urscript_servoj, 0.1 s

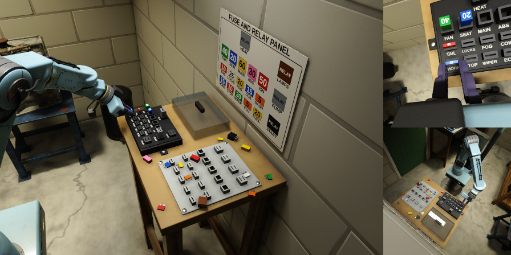R joints -13 28 37 104 -86 51 80, 549 310 905, 65 1 -76, 1 -100 0, 17. Torso joints 353. Base. Camera 425 -567 1509, 31 71 -63, 92 -40 0
servoj([-0.2269, 0.4870, 0.6500, 1.8168, -1.5046, 0.8986, 1.3990])
rq_move(193)
set_torso([0.353])
set_base([0.000, 0.000, 0.0000])

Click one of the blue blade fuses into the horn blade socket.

servoj([-0.2271, 0.4993, 0.6483, 1.8186, -1.5029, 0.8932, 1.4049])
rq_move(255)
set_base([0.000, 0.000, -0.0001])
